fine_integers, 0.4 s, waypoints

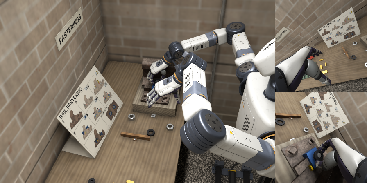R 482 -490 163, 3 -14 -99, 97 25 0, 37, tips 15 21 124, 23 73 126, 6 72 125, -10 43 56, -22 42 51. L 446 -69 399, 0 0 -100, -100 0 0, 96, tips 15 12 123, 21 -106 124, 4 -106 125, -13 -107 122, -28 -104 102. Base. Camera 458 796 1223, 8 -74 -66, -100 -6 -6
48192,-48957,16316,18513,23988,-1350,3681,1497,2109,12439,2340,7350,12562,642,7230,12478,-974,4347,5559,-2189,4220,5059,44593,-6851,39906,22217,-22211,2,9600,1502,1196,12309,2111,-10563,12425,395,-10616,12530,-1257,-10692,12153,-2816,-10435,10223,0,0,0

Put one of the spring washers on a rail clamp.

48195,-48954,14479,18509,23986,-1340,2132,1591,3217,12236,2261,6728,12457,640,6764,12343,-984,4371,5543,-2156,4221,5058,44603,-6859,39904,22217,-22215,-3,9600,1502,1196,12309,2112,-10563,12425,395,-10616,12531,-1257,-10692,12153,-2816,-10435,10223,2,11,-3
